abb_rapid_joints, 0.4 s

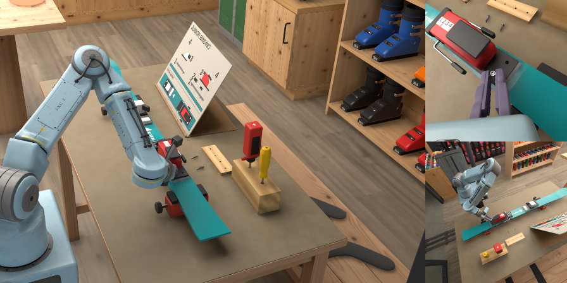R joints 130 -64 116 137 -11 -115 -101, 520 121 104, 59 59 -56, 71 -71 0, 8. Torso joints 568. Base. Camera 38 -1106 1069, 37 75 -55, 91 -41 5
MoveAbsJ [130.4,-64.1,116.1,136.8,-10.6,-114.6,-101.2], vmax, fine, tool0;
g_MoveTo 7.6;
Set_torso [567.9];
Set_base [0.0,0.0,0.0];

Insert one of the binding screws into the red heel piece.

MoveAbsJ [130.7,-64.5,116.7,136.7,-10.0,-114.8,-101.4], vmax, fine, tool0;
g_MoveTo 0.0;
Set_base [0.0,0.1,0.0];
